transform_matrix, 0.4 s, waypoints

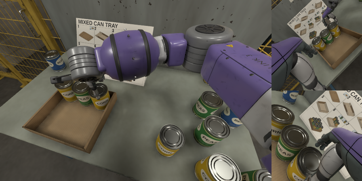R 501 57 978, 0 0 -100, 100 -2 0, 82, tips 15 -1 124, 24 96 126, 6 96 125, -10 43 56. L 333 441 1158, 0 0 -100, -71 70 0, 96, tips 15 10 124, 24 -104 125, 6 -105 126, -10 -40 66. Base. Head -14 50. Camera 144 -18 1350, 62 -16 -77, -24 -97 0
right matrix: 0.020 1.000 0.002 0.501 1.000 -0.020 0.002 0.057 0.002 0.002 -1.000 0.978; gripper: 0.082; thumb: 0.015 -0.001 0.124; index: 0.024 0.096 0.126; middle: 0.006 0.096 0.125; ring: -0.010 0.043 0.056
left matrix: -0.703 -0.711 0.000 0.333 -0.711 0.703 -0.001 0.441 0.000 -0.001 -1.000 1.158; gripper: 0.096; thumb: 0.015 0.010 0.124; index: 0.024 -0.104 0.125; middle: 0.006 -0.105 0.126; ring: -0.010 -0.040 0.066
base: 0.000 0.000 0.000
head: -0.245 0.873

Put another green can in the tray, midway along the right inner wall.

right matrix: -0.150 0.989 0.000 0.451 0.989 0.150 -0.001 -0.087 -0.001 -0.001 -1.000 0.996; gripper: 0.096; thumb: 0.015 -0.010 0.123; index: 0.024 0.104 0.125; middle: 0.006 0.104 0.125; ring: -0.010 0.040 0.065
left matrix: -0.703 -0.711 0.001 0.333 -0.711 0.703 0.000 0.440 0.000 -0.001 -1.000 1.158; index: 0.023 -0.104 0.125; ring: -0.010 -0.040 0.065
head: -0.244 0.873
